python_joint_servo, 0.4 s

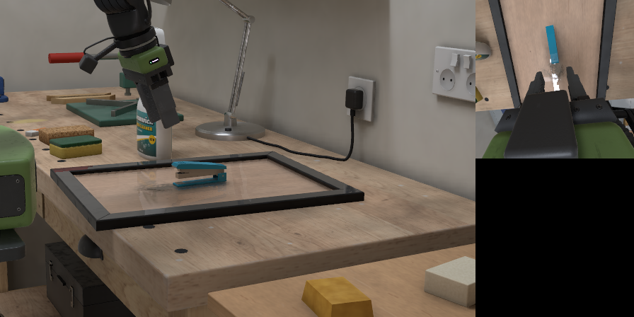R joints -39 43 4 102 16 17 32, 425 268 136, 35 2 -94, 4 -100 -1, 46. Torso joints 332. Camera -90 -973 369, 46 86 -22, 88 -47 2
arm.servo_j([-0.673, 0.757, 0.071, 1.786, 0.277, 0.301, 0.557])
arm.gripper.move(0.046)
torso.move(0.332)

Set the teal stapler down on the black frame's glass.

arm.servo_j([-0.675, 0.739, 0.072, 1.790, 0.280, 0.319, 0.557])
